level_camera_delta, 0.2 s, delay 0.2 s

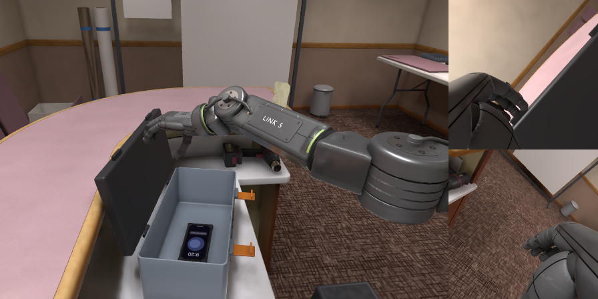R 651 225 821, 0 100 0, -13 0 99, 81, tips 13 -10 103, 18 89 104, 3 90 105, -11 90 102, -24 88 86. L -120 312 630, -43 89 16, 82 46 -34, 52, tips 12 -7 104, 18 -72 105, 3 -72 105, -10 -72 102, -23 -73 92. Camera 703, 1 45 89, 100 -3 0

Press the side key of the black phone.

R499500500500500500500 L544565525483509462501t500500500i500500500m500500500r500500500l500500500
